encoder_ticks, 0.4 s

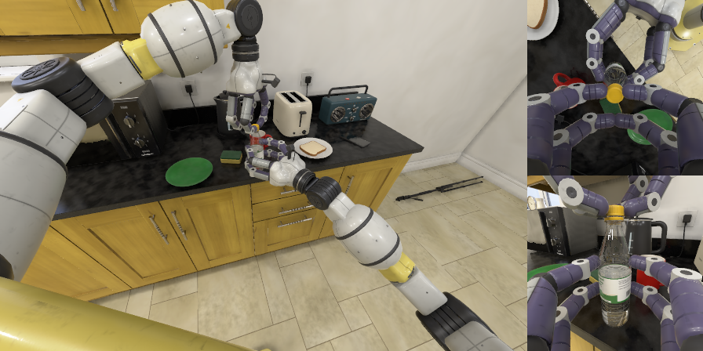R joints 40 14 -50 103 31 -27 101, 800 184 1007, 58 81 -1, 81 -58 1, 51, tips 30 -39 234, 29 38 234, -29 38 233, -29 -39 234. L joints 104 24 -84 72 -81 105 -144, 805 209 1108, 0 -1 -100, -97 23 0, 23, tips 30 23 209, 29 -25 210, -29 -10 209, -29 10 209. Torso joints 576. Camera 152 17 1450, 74 15 -66, 20 -98 0
2508,2209,1481,3223,2399,1742,3193,51,30,-39,234,29,38,234,-29,38,233,-29,-39,234,3233,2323,1096,2863,1128,3245,413,23,30,23,209,29,-25,210,-29,-10,209,-29,10,209,576

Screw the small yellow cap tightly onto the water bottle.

2510,2217,1475,3219,2414,1758,3190,36,29,-18,228,29,11,225,-29,10,225,-29,-11,225,3231,2322,1093,2863,1121,3245,384,7,30,11,205,29,-5,200,-29,6,200,-29,-6,200,576
